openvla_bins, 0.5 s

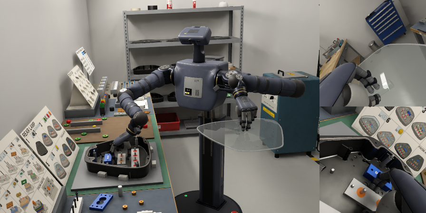R -191 257 1600, 3 96 27, -100 5 -8, 43, tips 14 16 124, 24 77 125, 7 73 125, -10 43 56, -22 42 51. L 364 90 1380, 7 99 11, -14 -10 98, 7, tips 16 -35 124, 24 -57 125, 6 -57 126, -10 -43 56, -22 -42 51. Base. Camera 734, -4 -96 -29

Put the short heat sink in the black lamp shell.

128 114 124 128 128 128 129 128 128 128 128 128 128 128 131 128 128 128 128 128 128 128 128 128 128 128 128 128 0 128 128 128 128 128 128 128 128 128 128 128 128 128 128 128 128 128 128
